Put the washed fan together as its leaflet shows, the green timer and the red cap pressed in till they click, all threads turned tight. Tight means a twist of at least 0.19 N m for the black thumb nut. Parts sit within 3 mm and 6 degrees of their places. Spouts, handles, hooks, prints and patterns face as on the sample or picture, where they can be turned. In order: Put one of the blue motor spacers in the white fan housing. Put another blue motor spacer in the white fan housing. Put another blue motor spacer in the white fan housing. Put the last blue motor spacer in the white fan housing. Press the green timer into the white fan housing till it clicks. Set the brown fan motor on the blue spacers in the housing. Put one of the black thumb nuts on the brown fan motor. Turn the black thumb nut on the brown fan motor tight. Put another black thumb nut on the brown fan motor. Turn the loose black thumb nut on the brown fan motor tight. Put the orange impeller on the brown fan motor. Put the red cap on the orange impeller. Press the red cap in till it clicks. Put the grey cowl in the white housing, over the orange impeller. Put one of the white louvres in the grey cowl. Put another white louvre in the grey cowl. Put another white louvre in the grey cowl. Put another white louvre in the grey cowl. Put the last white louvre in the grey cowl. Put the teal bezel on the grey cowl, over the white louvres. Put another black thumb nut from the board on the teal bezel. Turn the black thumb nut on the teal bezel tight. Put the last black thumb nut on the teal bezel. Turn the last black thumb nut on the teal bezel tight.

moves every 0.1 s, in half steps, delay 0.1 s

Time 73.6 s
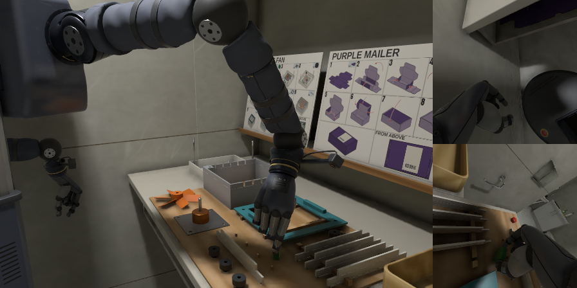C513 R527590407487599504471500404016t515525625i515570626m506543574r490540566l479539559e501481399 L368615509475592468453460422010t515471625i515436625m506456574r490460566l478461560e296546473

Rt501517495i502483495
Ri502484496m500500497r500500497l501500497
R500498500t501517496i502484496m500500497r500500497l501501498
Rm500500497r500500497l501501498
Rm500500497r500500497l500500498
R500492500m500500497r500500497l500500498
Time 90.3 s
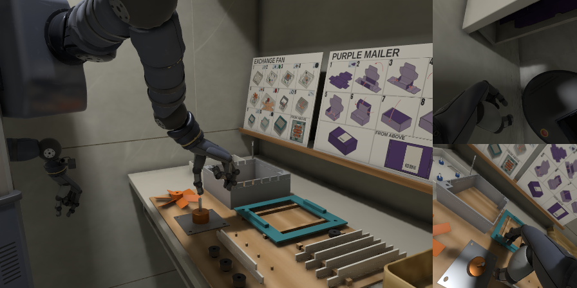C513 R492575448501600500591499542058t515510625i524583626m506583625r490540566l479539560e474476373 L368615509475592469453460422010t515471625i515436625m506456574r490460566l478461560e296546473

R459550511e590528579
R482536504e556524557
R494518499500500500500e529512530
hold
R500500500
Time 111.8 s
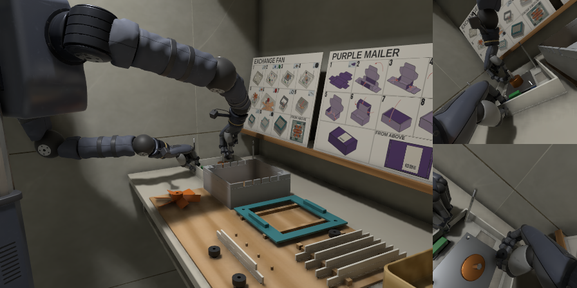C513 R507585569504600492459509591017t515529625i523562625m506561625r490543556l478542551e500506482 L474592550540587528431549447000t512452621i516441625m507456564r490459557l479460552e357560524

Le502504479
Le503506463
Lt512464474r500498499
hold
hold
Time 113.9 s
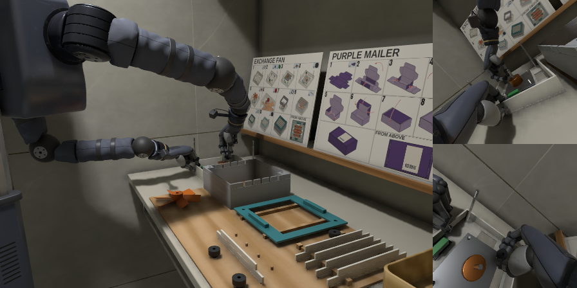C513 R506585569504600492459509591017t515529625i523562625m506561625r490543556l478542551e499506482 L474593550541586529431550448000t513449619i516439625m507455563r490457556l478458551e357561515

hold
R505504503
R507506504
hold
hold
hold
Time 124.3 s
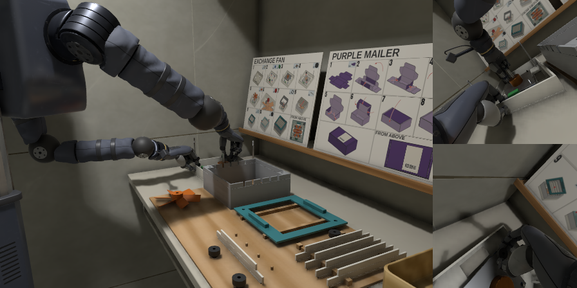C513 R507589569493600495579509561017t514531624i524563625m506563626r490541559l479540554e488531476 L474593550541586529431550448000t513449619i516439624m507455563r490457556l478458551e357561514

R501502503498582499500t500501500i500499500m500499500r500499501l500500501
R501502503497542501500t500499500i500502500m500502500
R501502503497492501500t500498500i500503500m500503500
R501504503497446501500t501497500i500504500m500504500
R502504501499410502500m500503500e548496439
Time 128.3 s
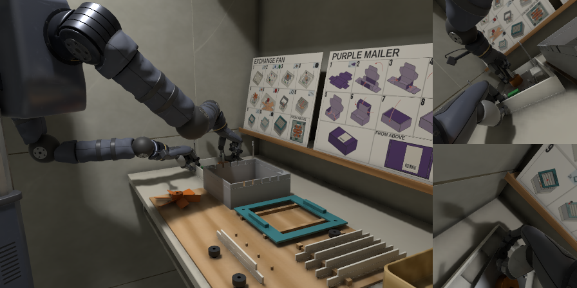C513 R507589569493600494577509563024t515527624i524566625m506567624r491541558l478541553e481538478 L474593550541586529431550448000t513449619i516439624m507455563r490457556l478458551e357561514

R503502504500398500500r500499504
R503502504502408501500t500499500l501498503
R502504501501412503500i499501500r500499503l501498503e525466508
R504502502501414503500l500500503
R505502503501414503500r500500502l500500503
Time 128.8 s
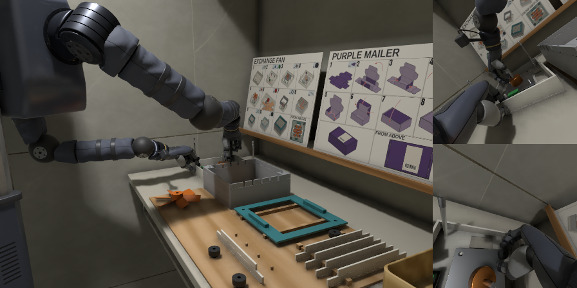C513 R507589569501600491497509600026t515526624i524568625m506568625r491539563l479539556e490531473 L474593550541586529431550448000t513449619i516439624m507455563r490457556l478458551e357561514

R502502505502422501500t500504500i500496500m500495500r499501503l500500503
R502502505500434500500
Ri500496500m500495500
R502502501500514500500t500503501i501500500m500495500
R503504499500552500500t501500500i500499500m500499500
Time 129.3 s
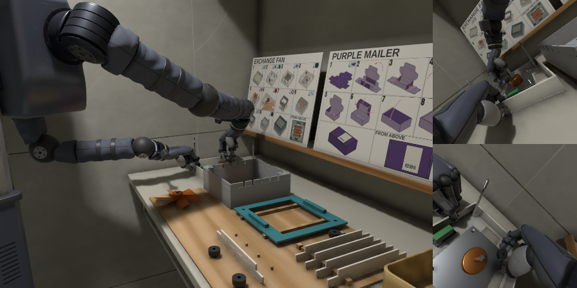C513 R507589569505600492449509585020t515528624i524564625m506563626r490540566l479539560e488523485 L474593550541586529431550448000t513449619i516439624m507455563r490457556l478458551e357561514

R504504500500574500500t501505499i500498500m500498499r500500499l500500499
R504504502500582500500t502509497i499495499m500495497r500500497l500500497
R504504502500586500500t502512496i499494498m500492496l501500497e496530462
R504504502500586500500r500500497
R501502503500588500500t502512497i499494498m500492497r500500497l501501498
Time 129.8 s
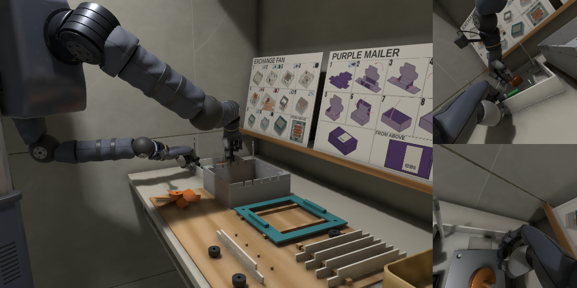C513 R507589569499600491518509598018t515530624i524563625m506563625r490540563l479539557e490531473 L474593550541586529431550448000t513449619i516438624m507455563r490457556l478458551e357561514

R501502503500596500500l501501498
R503502504500604500500r500500497l500500498
R503502504500610500500m499492497r500501497l500500498
R501502503500612500500t501510498i499495499m499494498r500500498
R501502503500592500500t500504499i500498499m500498499r500500501l501500500
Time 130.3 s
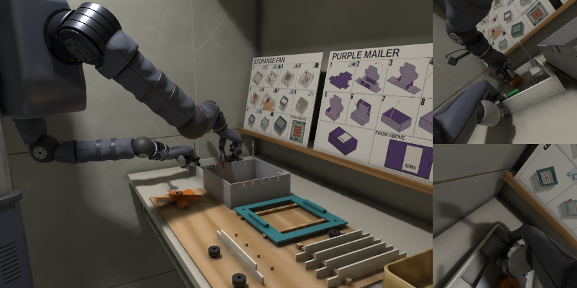C513 R507589569492600497590509542018t515529624i524563625m506562625r490540559l479540554e481537478 L474593550541586529431550448000t513449619i516438624m507455563r490457556l478458551e357561514

R501502503498564499500t500499500i500501500m501501500l501500501
R501502503497516501500t501498500i500503500m501502500e496490516
R501502503497468501500t501497500i500504500m500503500l500500501
R504502502499426502500
R502504501499398502500t500499500i500501500
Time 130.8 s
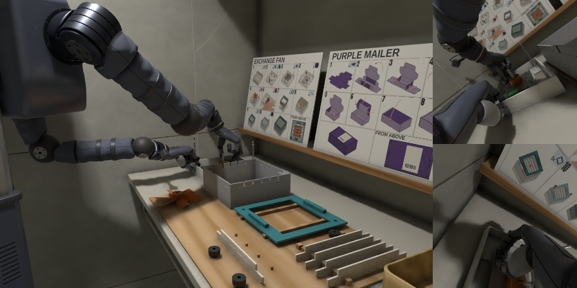C513 R507589569492600498596509525024t515527624i524566625m507566626r490540561l479540555e476536485 L474593550541586529431550448000t513449619i516438624m507455563r490457556l478458551e357561514

R502502501500390500500m500502500r500500501
R501502503500392500500i500501500r500500502l500500502
R503502504501400503500r500500503
R503502504501408503500r500501503e536464491
R504504502502412501500r500500502l500500502
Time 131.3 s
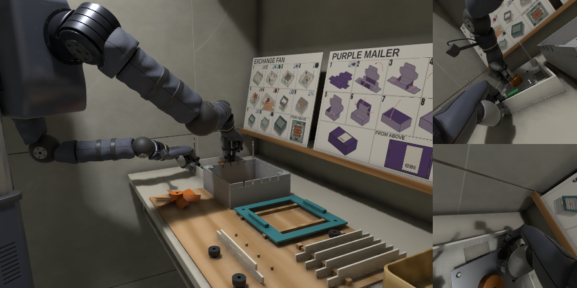C513 R507589569497600491533509594026t515526624i524568625m507568626r490540563l478540557e487534472 L474593550541586529431550448000t513449619i516439624m507455563r490457556l478458551e357561514

R506502501500414500500r500500502
R504504502499414502500r500500502
R500502504501418503500t500505500i500496500m499494499l501499501
R501502503502430501500l501499501
R504502502500458500500m500495500
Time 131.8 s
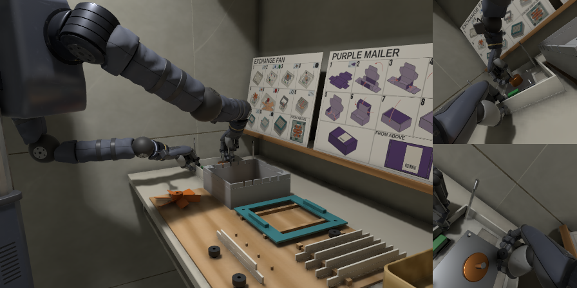C513 R507589569504600492456509589022t515528624i524566625m506566625r490540566l479539559e490526480 L474593550541586529431550448000t513449619i516439624m507455563r490457556l478458551e357561514

R504502502500506500500t500499500i500496500m500501500
R504504502500546500500m500501500
R503504499500570500500t500502499i500501500m500499499e503544445
R504504500500582500500t501507499i499499500m500496499r500500499l500500499
R505504503500586500500t501509498i499498499m500494499r500500497l500500497
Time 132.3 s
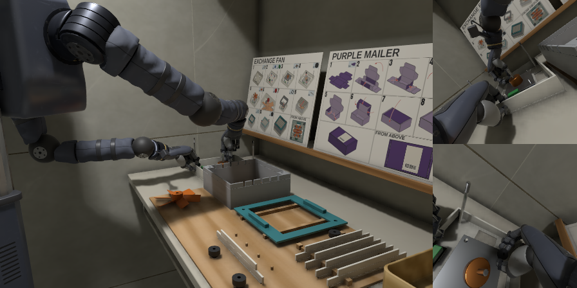C513 R507589569502600491482509598021t515528624i524564625m506565625r490540566l479539559e489529477 L474593550541586529431550448000t513449619i516438624m507455563r490457556l478458551e357561514

R504504504500588500500t501509498i499496499m500494498l501500497
R503504504500590500500t501510497i499495498m500493498r500500497
R504504502500596500500t501512497r500500497l501501497
R504504502499604502500i499495499
R504504502499610502500i499495499m499493497r500500497
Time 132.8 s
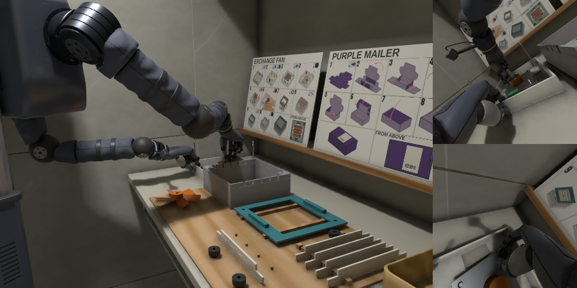C513 R507589569494600494563509577018t515530624i524563625m507564625r490540562l479539555e485536473 L474593550541586529431550448000t513449619i516438624m507455563r490457556l478458551e357561514

R504504502498612499500t501510497i499496499m499494498l500500498
R504502502498596499500t500504499i500498499m500497499r500500499l500500499
R502502501498568499500t500499500i500501500m501501500r500500501l500500501
R502502501498520499500t500498500i500502500m501502500
R504502502498472499500t501497500i500504500m500503500
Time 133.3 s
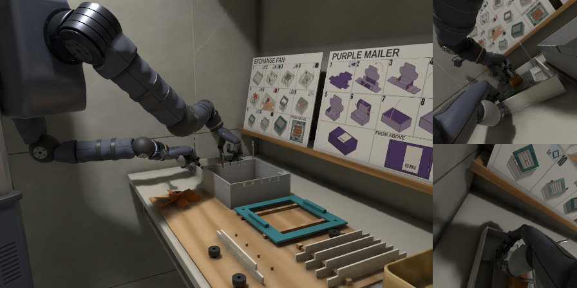C513 R507589569492600500599508507020t514529624i524564625m507565626r491540560l479540554e473537487 L474593550541586529431550448000t513449619i516439624m507455563r490457556l478458551e357561514

R504502502499430502500r500500501
R501504503499400502500t500499500i500501500e553502435
R501504503500388500500m500502500r500500502l500500501
R502502501499388502500t500499500i500501500m500501500l500500502
R502502501501396503500r500500502l500500503
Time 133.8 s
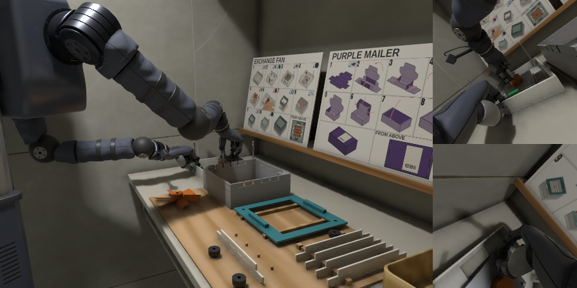C513 R507589569495600493565509575025t515526624i524566625m507568626r491540562l479540555e482538476 L474593550541586529431550448000t513449619i516438624m507455563r490457556l478458551e357561514

R503502504502406501500r500500502l500500502
R503502504502412501500l500500502e528466507
R503502504501414503500r499500502
R505502503501414503500
R503502504502418501500t500505500i500496500m500494499l500499501
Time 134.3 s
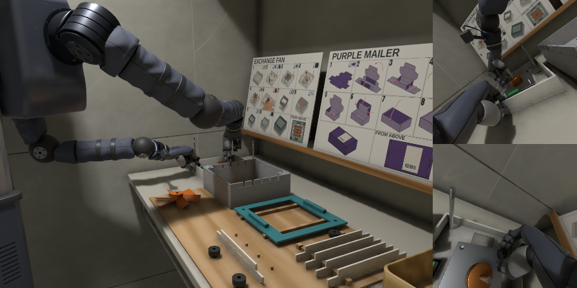C513 R507589569502600491484509598027t515526624i524568625m507568626r490540565l479540558e490530475 L474593550541586529431550448000t513449619i516438624m507455563r490457556l478458551e357561514

R501502503500432500500r500500501
R501504503500450500500m500495500
R502504501500474500500i500501500m499500500
Rt500504499i499499500m499499500r500500499
Rt501509497i499497499m500497498r500500497l501501498
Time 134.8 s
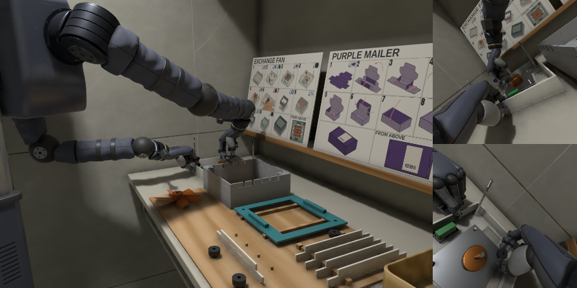C513 R507589569505600493442509581020t515529625i524565625m506564625r490540566l478539559e487523487 L474593550541586529431550448000t513449619i516438624m507455563r490457556l478458551e357561514

Rt501512497i499494499m500494498
R503504504500508500500t501511497r500500497l501501497
R503502504500530500500t500507498i500496499m500496499r500500497
R504502502500552500500t500508498l501500498
R504504502500570500500i499497499r500500497l500500498
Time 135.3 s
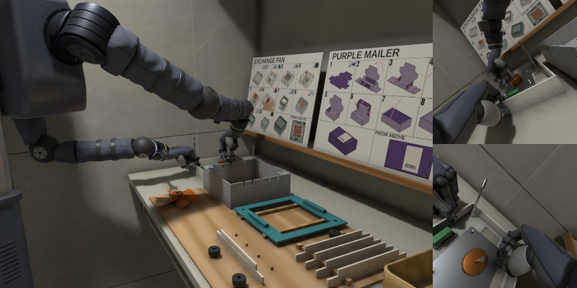C513 R507589569504600492455509589018t515530624i524564625m506563625r490540562l479540556e488525484 L474593550541586529431550448000t513449619i516438624m507455563r490457556l478458551e357561514

R504504502499582502500t501508498l500500498
R504504502499586502500
R504504502500586500500t502509498m500495498r500501497l500501498
R504504502500588500500t502511497i499495499l500501498e478530491
R504504502500594500500t502512497m500494498l500501498
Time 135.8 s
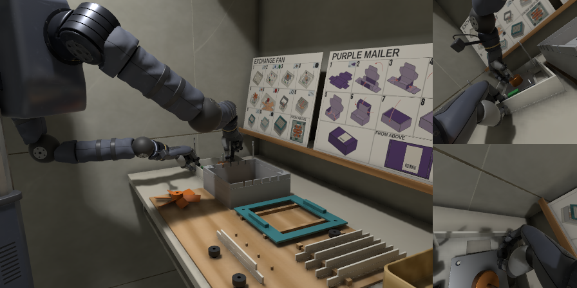C513 R507589569498600492530509595018t514531624i524564625m506563625r490540559l478541553e489532472 L474593550541586529431550448000t513449619i516438624m507455563r490457556l478458551e357561514

R504504502500602500500t502510497m500495498r500501498l500501498
R504504502499610502500t502511497m500494498
R504504502499614502500t502510497m500495498
R503504504498598499500t501505499i500498499m500498499r500500501
R501502503498572499500t499500500i500501500m500501500l500499501
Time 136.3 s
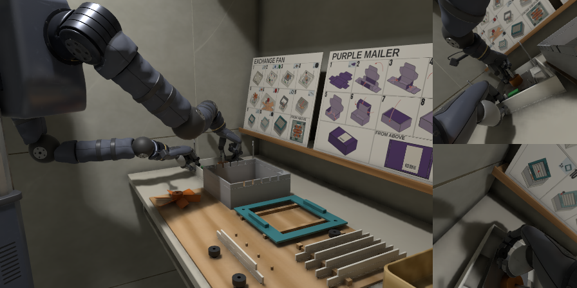C513 R507589569491600499596509528018t514530624i524564625m506563625r490541556l478542551e477538481 L474593550541586529431550448000t513449619i516438624m507455563r490457556l478458551e357561514

R501502503498526499500t500499500i500502500m500502500e491488522
R503502504497478501500t501497500i500504500m500503500
R504502502499434502500
R502504501499402502500i500501500
R502504501499390502500m500501500r500499501l501500501
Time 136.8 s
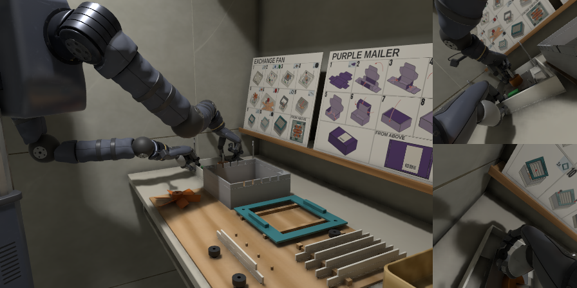C513 R507589569492600497592509539025t515527624i524568625m507567625r490541557l478541552e477538482 L474593550541586529431550448000t513449619i516438624m507455563r490457556l478458551e357561514

R503502504500390500500t500499500m500501500r500498503l500500503
R503502504500398500500r500499506l501499503
R504502502501406503500i500501500l500499502
R502502501501412503500l501498503e532464503
R504502502502414501500r500500502l501498503
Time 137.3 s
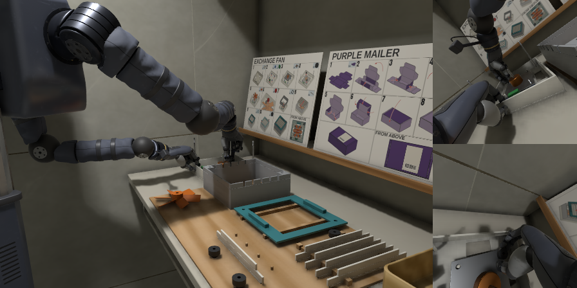C513 R507589569498600491520509598026t515526624i524567625m507568625r490540563l478540555e488534472 L474593550541586529431550448000t513449619i516438624m507455563r490457556l478458551e357561514

R505502503502414501500r500500502
R501504503499416502500t500504500i500496500m500495500r500500502l500500503
R503502504499428502500l500501502
R503502504500450500500t500504500i500496500
R501504503500496500500t500499500i500496500m500501500
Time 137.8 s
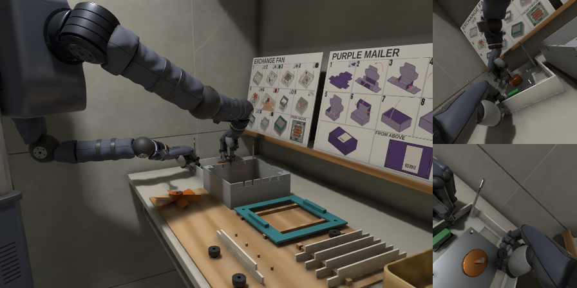C513 R507589569504600492449509586021t515529624i524565625m507564625r490540566l479539559e489525483 L474593550541586529431550448000t513449619i516439624m507455563r490457556l478458551e357561514

R502504501500538500500i500496500
R504504500500566500500i500495500
R504504500500580500500t501504499i500499499m500497499
R504504502500586500500t501508499i499498499m500495499r500501499l500500499
R505504503500586500500t501513497i498496498m499492498r500500497l500500497
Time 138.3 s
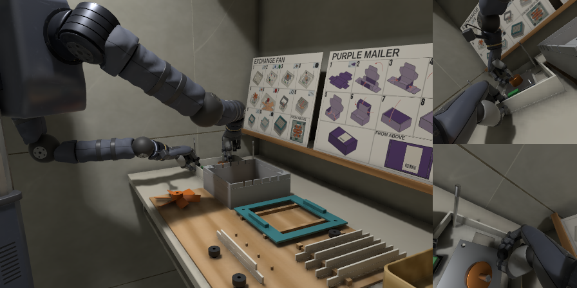C513 R507589569501600491495509599020t515529624i524562625m507565625r490540566l479539559e490529475 L474593550541586529431550448000t513449619i516438624m507455563r490457556l478458551e357561514

R505502503500586500500t501512497i498495499l501500497
R504504502500592500500i499494498m499492497r500500497
R505504503500602500500t500508498i499495499m500494498r500500497l501501497
R506504501500608500500
R504504500500612500500r500500497
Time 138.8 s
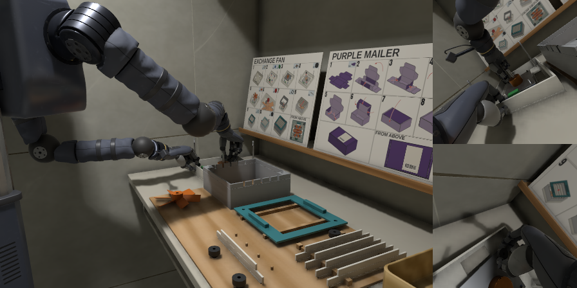C513 R507589569493600494574509567017t515531624i524562625m506564625r491540561l479540555e485535474 L474593550541586529431550448000t513449619i516438624m507455563r490457556l478458551e357561514

R504504500500602500500t500504499i500498499m500497499r500500499
R504502502498578499500t500501500i500500499m499500500r500500501l500499501
R502502501t500499500i500502500m500502500
R502502501498486499500t500498500i500503500m500503500
R504502502500440500500t500497500i500503500m500503500r500500501l500500501
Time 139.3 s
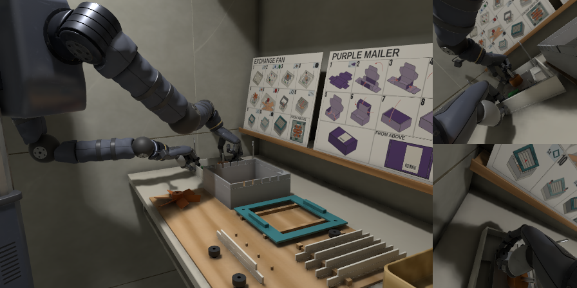C513 R507589569492600499599508509020t515529624i524564625m505566626r491540561l479539555e474536488 L474593550541586529431550448000t513449619i516438624m507455563r490457556l478458551e357561514

R504502502499406502500
R504502502499392502500i500502500e555494436
R501502503502390501500
R500502504502394501500r500500502l500500502
R501502503502404501500t500499500m501500499
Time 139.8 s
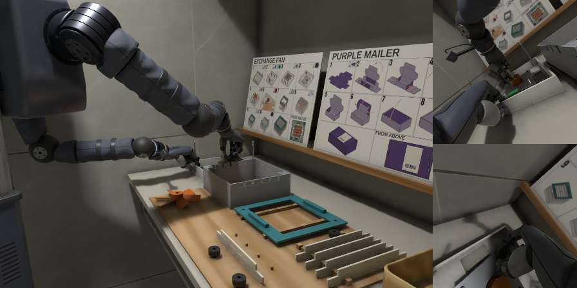C513 R507589569496600492555509583025t515527624i524567625m505568626r491540562l479539556e485536474 L474593550541586529431550448000t513449619i516438624m507455563r490457556l478458551e357561514

R503500504501410503500i500501500r499500503e530466499
R503500504501414503500m501500500l500500502
R504500504502416501500
R502502505502418501500t500502500i500498500m500498500r500501502
R503502504502426501500t500505500i500496500m500495500
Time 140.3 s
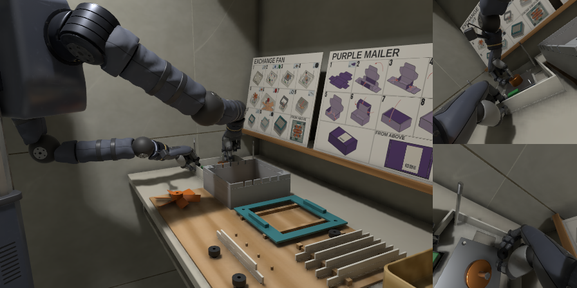C513 R507589569503600491476509597027t515526624i524568625m506568626r490540565l479539559e491528476 L474593550541586529431550448000t513449619i516438624m507455563r490457556l478458551e357561514

R503502504502440501500m500495500r500500501
R503502504500480500500t500504500i500496500m500495500
R503502504500526500500t500499500i499496500m500494500
R502504501500560500500i500496501m500494500e506536447
R503504499500578500500t501505499i499500500m500498499e498544445
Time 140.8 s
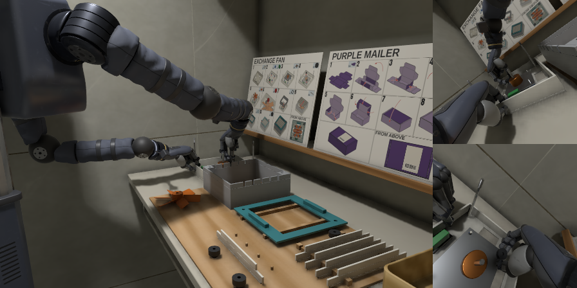C513 R507589569504600492460509591020t515527625i524563625m507563626r490540566l479539559e489525482 L474593550541586529431550448000t513449619i516438624m507455563r490457556l478458551e357561514

R504504500500586500500t501511498i499499499m500497498r500500498l500500499
R504506500500588500500t502515496i499497498m499494496r500500497l501500497
R504506500500588500500t501514496i499495498m499492496
R504504502500594500500i499494498m499491496r500500497
R504504502499600502500t500510498i499495499r500500497l501501498
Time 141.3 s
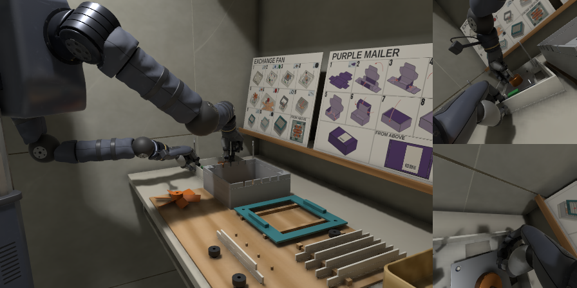C513 R507589569497600492539508592017t516531624i524563625m506564626r490540564l479539557e487534472 L474593550541586529431550448000t513449619i516438624m507455563r490457556l478458551e357561514

R505504503499606502500t500509498i500496499m500492497l501500498
R504504502498612499500t500510497i500495499r500500497l500500498
R502504501498606499500t500507498i500498499m500495498r500500499l500500499
R502504501498584499500t500502500i499500500m500499500r500500501l500500501
R502504501498546499500t500499500i499502500m500501500
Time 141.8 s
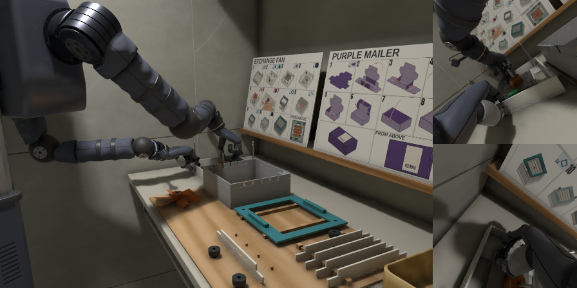C513 R507589569491600499598509519018t515530624i524562625m507564626r490540560l479540554e475538483 L474593550541586529431550448000t513449619i516438624m507455563r490457556l478458551e357561514

R502504501498496499500t501498500i500503500m499503500
R504502502499450502500t501496500i500504500m499503500e530506463
R504502502499414502500
R502502501499392502500t500498500m500502500
R501502503500386500500r500500501l500500501
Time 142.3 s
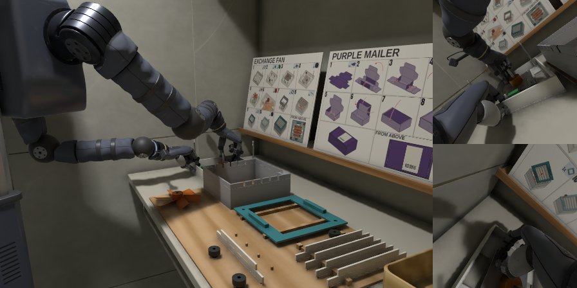C513 R507589569492600495586509550026t515526625i523567625m506567626r490540562l479539556e477538481 L474593550541586529431550448000t513449619i516438624m507455563r490457556l478458551e357561514

R503502504500390500500r500500502l500500502
R503502504502400501500
R503502504501410503500r500500502l500500502e535464497
R503502504501414503500i500501500r500500502l500500502
R504500502502414501500
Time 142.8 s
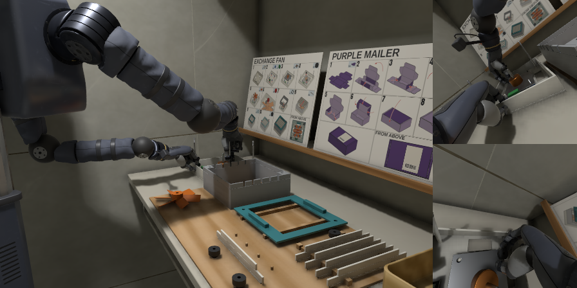C513 R507590569500600490509510599027t515526625i523567625m506568626r490540564l478539558e488533473 L474593550541586529431550448000t513449619i516438624m507455563r490457556l478458551e357561514

R503502504502414501500t500503500i500498500m500497500
R503502504502424501500t500506500i500495500m500494500
R503502504500438500500
R504502502500462500500t499505500i500495500m500494499
Rt499501499i500499499m500499499
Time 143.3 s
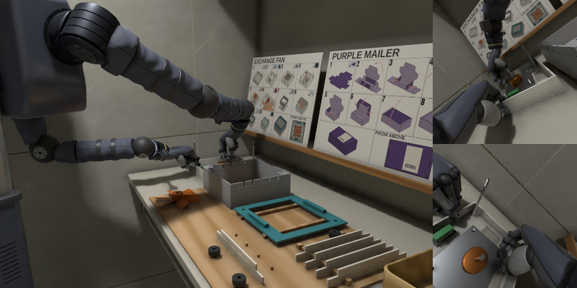C513 R507589569505600493444509583020t516529625i524565626m506563626r490540566l478539559e488524485 L474593550541586529431550448000t513449619i516438624m507455563r490457556l478458551e357561514

Rt500506498i500497499m500498499r500501500
Rt500511496i499495498m500496498r500501498l501500498
Rt501514496i499493498m500493497r500500497
R504502502498518499500r500500497l501500497
R503502504500542500500i499493498r500500497
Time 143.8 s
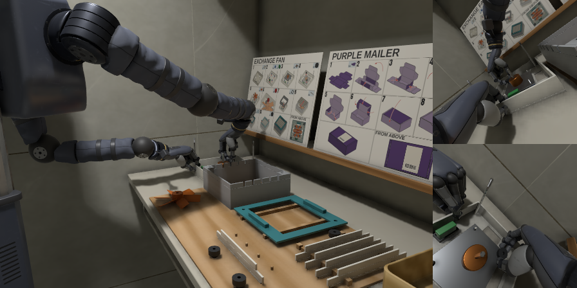C513 R507590569505600493444509582017t516531624i524564625m506562625r490540563l479539557e487523487 L474593550541586529431550448000t513449619i516438624m507455563r490457556l478458551e357561514

R501502503500562500500m500494498r500500497l500500498
R504502502499576502500t501511497m500495498r500500497l500500498
R504502502499584502500t501509498i499495499m500496499r500500497l500501498
R503502504500588500500l500501498
R503502504500588500500r500501497l500501498
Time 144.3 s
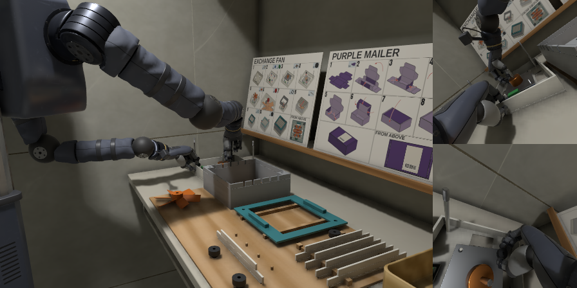C513 R507590569500600491506509599018t515530624i524564625m506562625r490540559l479540554e490530474 L474593550541586529431550448000t513449619i516438624m507455563r490457556l478458551e357561514

R502504501500590500500t502512497i499494499m500495498l500501498
R502504501500598500500t503514496i499494498m500494497l500501498
R503504504500606500500t503513496r499501499
R503504504500612500500i499493498
R503502504499608502500t502509498i499496499m500496499r500501500
